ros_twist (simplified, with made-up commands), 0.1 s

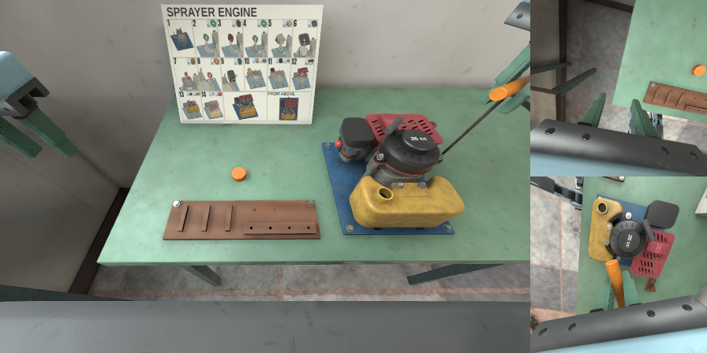R 457 -328 240, 0 0 -100, 90 43 0, 15. L 414 320 188, 0 1 -100, 0 -100 -1, 44. Base. Head 0 54. Camera 212 0 397, 58 0 -81, 0 -100 0

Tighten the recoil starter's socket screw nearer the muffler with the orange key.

right_twist: {linear: {x: 0.000, y: 0.000, z: 0.000}, angular: {x: -0.01, y: 0.01, z: 1.99}}
right_gripper: {position: 0.000}
left_twist: {linear: {x: 0.000, y: 0.000, z: 0.000}, angular: {x: 0.00, y: 0.00, z: 0.00}}
left_gripper: {position: 0.044}
cmd_vel: {linear: {x: 0.000, y: 0.000}, angular: {z: 0.00}}
head: {pan: 0.00, tilt: 0.00}
